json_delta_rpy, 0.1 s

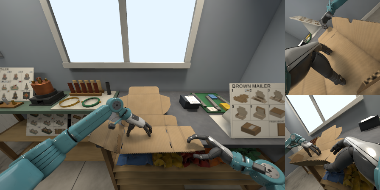R 479 -230 842, 3 96 -27, 98 2 17, 50, tips 15 14 124, 21 79 125, 4 79 125. L 572 20 815, 1 -3 -100, -2 100 -3, 96, tips 15 13 122, 21 -106 124, 4 -107 125. Base. Head 0 29. Camera 214 0 1259, 88 0 -48, 0 -100 0

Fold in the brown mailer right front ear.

{"right": {"position": {"x": 12.2, "y": 4.1, "z": 4.4}, "rotation": {"roll": 0.1, "pitch": -0.1, "yaw": 0.2}}, "left": {"grip": 0.92, "thumb": {"thumb_x": 0.0, "thumb_y": -1.2, "thumb_z": 0.1}}}
